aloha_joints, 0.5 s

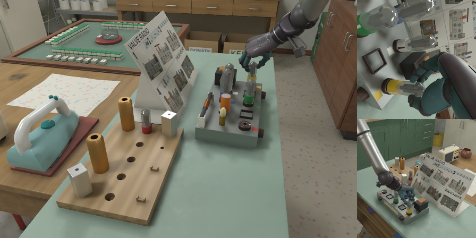R joints 37 53 -24 97 -74 -37 14, 445 -434 128, 7 -49 -87, 96 26 -7, 21, tips 12 29 124, 23 64 125, 6 65 125, -10 43 55, -22 42 51. Torso joints 754. Base. Camera 476 513 525, 21 -80 -56, -97 -24 -1
[0.648, 0.920, -0.415, 1.691, -1.289, -0.641, 0.236, 0.21, 0.012, 0.029, 0.124, 0.023, 0.064, 0.125, 0.006, 0.065, 0.125, -0.010, 0.043, 0.055, -0.022, 0.042, 0.051, 0.754, 0.000, 0.000, 0.000]

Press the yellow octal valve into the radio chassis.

[0.648, 0.931, -0.413, 1.691, -1.278, -0.633, 0.229, 0.06, 0.018, 0.057, 0.114, 0.021, 0.051, 0.120, 0.006, 0.051, 0.119, -0.010, 0.043, 0.056, -0.021, 0.041, 0.051, 0.754, 0.000, 0.000, 0.000]
